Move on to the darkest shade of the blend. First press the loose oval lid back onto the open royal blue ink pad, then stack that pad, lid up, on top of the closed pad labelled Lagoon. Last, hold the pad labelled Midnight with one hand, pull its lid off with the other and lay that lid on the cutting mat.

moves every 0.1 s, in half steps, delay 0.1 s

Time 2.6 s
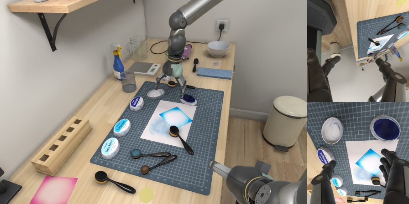C538 R510641456485599498595514473107t500438647i523563648m500563648r477563648e581533483 L543618324502569572412467533089t500555645i523399631m500449647r477399631e607540242

R468494548510460499500t500493498i500504499m500504499r500504499 L496510521534476489500t500501500m500501500
R477496539507466496500 L497508520528478492500t500496500m500499500
R478496535506468494500t500495498 L497508520528478492500t500488500i500500499m500516499r500500499
R477496539506466492500 L497510523533476490500t500498500i500498498m500499500r500498498
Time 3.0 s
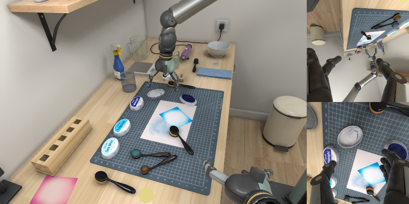C538 R502641466489599499599511506115t500433646i523566647m500566647r477566647e576535479 L541620330491547588405470506082t500553645i523399631m500453647r477399631e616556241

R473496544506460489500 L497512525537472489500t500498500i500498498m500501500r500498498
R473498538504462487500 L496512530541470488500i500496496m500492500r500496496
R476498532503468489500 L493512532545466486500
R483496522503474492500 L494514537548464483500
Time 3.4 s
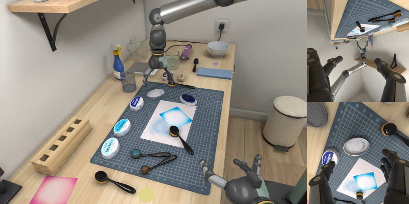C538 R497641474497600499595503531117t500432645i523566647m500566647r477567647e570543473 L539622335476525594404481481081t500552645i523400632m500453647r477400632e623568244

R493496513501486496500 L494514537548464483500i500498498r500498498
R500496506501494499500 L497510528537472489500
L501502513518486496500
hold
